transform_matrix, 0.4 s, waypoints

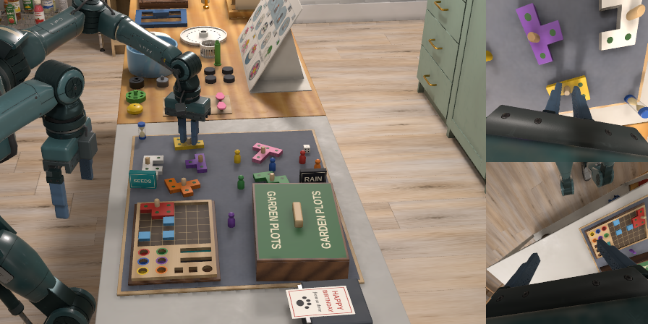R 369 -194 283, 0 0 -100, 0 100 0, 110. L 415 443 32, 0 1 -100, -98 19 0, 21. Base. Camera 825 -1185 993, -14 84 -53, 99 16 0
right matrix: -1.000 0.000 0.000 0.369 0.000 1.000 0.000 -0.194 0.000 0.000 -1.000 0.283; gripper: 0.110
left matrix: -0.187 -0.982 -0.002 0.415 -0.982 0.187 0.006 0.443 -0.006 0.004 -1.000 0.032; gripper: 0.021
base: 0.000 0.000 0.000

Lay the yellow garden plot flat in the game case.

left matrix: -0.187 -0.982 -0.001 0.415 -0.982 0.187 0.006 0.442 -0.006 0.002 -1.000 0.032; gripper: 0.007
